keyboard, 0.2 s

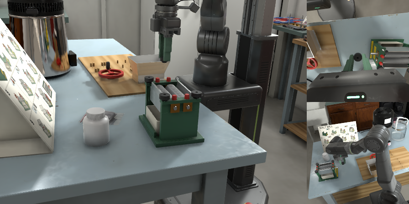R 42 255 1049, 0 100 1, 36 1 -93, 25. Base. Camera 1256, 1 36 93, 100 -3 0

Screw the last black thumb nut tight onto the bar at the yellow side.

> d16 r1 s43 q15 x25
